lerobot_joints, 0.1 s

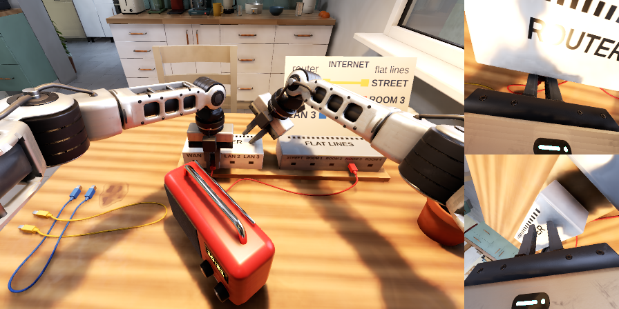R joints 78 8 -76 42 -85 63 -115, 635 1 859, 20 52 -83, -56 -63 -53, 21. L joints 84 14 -96 56 90 -82 45, 560 100 809, -2 1 -100, 5 -100 -1, 14. Torso joints 342. Base. Camera 122 7 1224, 76 7 -65, 9 -100 0
{"right_j1.pos": 78.2, "right_j2.pos": 8.4, "right_j3.pos": -76.0, "right_j4.pos": 42.3, "right_j5.pos": -84.8, "right_j6.pos": 62.8, "right_j7.pos": -114.5, "right_grip.pos": 19, "left_j1.pos": 84.0, "left_j2.pos": 14.1, "left_j3.pos": -95.8, "left_j4.pos": 55.9, "left_j5.pos": 89.8, "left_j6.pos": -81.8, "left_j7.pos": 45.1, "left_grip.pos": 13, "t1.pos": 342.1, "forward.pos": 0.0, "left.pos": 0.0, "turn_left.pos": 0.0}

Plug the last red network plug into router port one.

{"right_j1.pos": 77.6, "right_j2.pos": 7.6, "right_j3.pos": -76.2, "right_j4.pos": 40.6, "right_j5.pos": -84.8, "right_j6.pos": 62.8, "right_j7.pos": -115.7, "right_grip.pos": 20, "left_j1.pos": 83.9, "left_j2.pos": 14.1, "left_j3.pos": -95.8, "left_j4.pos": 55.7, "left_j5.pos": 89.6, "left_j6.pos": -81.5, "left_j7.pos": 44.9, "left_grip.pos": 0, "t1.pos": 341.5, "forward.pos": -0.2, "left.pos": 0.0, "turn_left.pos": 0.0}
